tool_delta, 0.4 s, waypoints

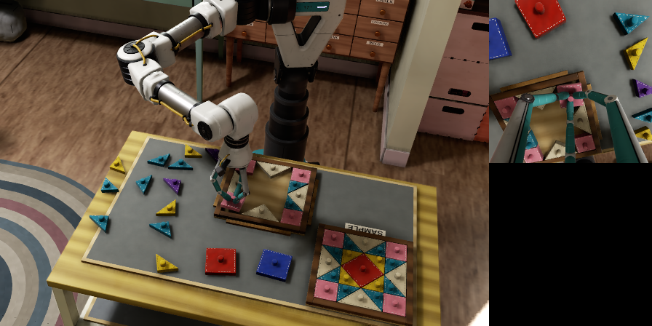R 23 1117 1034, 0 100 0, -54 0 84, 9, tips 0 -10 198, 8 7 198, -11 6 199. Base. Camera 1992, 3 69 72, 100 -5 0

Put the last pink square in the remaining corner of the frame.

R501498517498500498499t500514495i480488491m522489490 B500500500
